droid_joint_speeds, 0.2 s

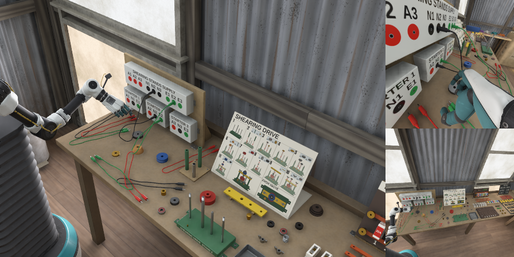R joints 27 0 78 -47 -84 104, 563 -360 100, 46 -16 -87, -16 -98 10, 41, tips 15 8 117, 15 85 118, 6 44 74, -10 40 66, -22 39 59. Torso joints 397. Base. Camera -724 -1572 1271, 68 43 -59, 53 -85 0

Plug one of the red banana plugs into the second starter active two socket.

[0.21, 0.02, -0.94, -0.10, 0.53, 0.48, 0.58, 0.000, 0.000, 0.000, 0.000, 0.000, 0.000, 0.000, 0.000, 0.000, 0.000, 0.000, 0.000, 0.000, 0.000, 0.000, 0.000, 0.000, 0.000, 0.00]
